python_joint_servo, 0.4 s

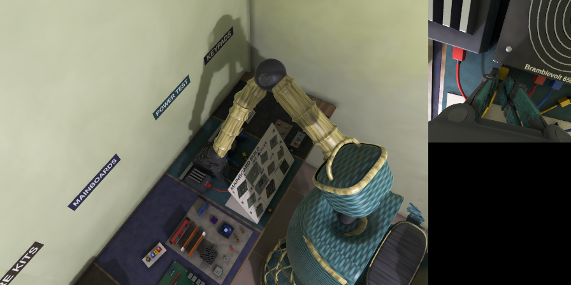R joints 124 5 27 112 -59 -30 60, 638 -30 54, -1 0 -100, 12 -99 0, 16. Torso joints 731. Base. Camera 88 414 1513, 42 -33 -85, -75 -65 -11
arm.servo_j([2.168, 0.094, 0.479, 1.960, -1.024, -0.523, 1.051])
arm.gripper.move(0.016)
torso.move(0.731)
base.move(0.000, 0.000, 0.000)

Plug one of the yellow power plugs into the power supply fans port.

arm.servo_j([2.162, 0.093, 0.479, 1.942, -1.021, -0.525, 1.042])
arm.gripper.move(0.000)
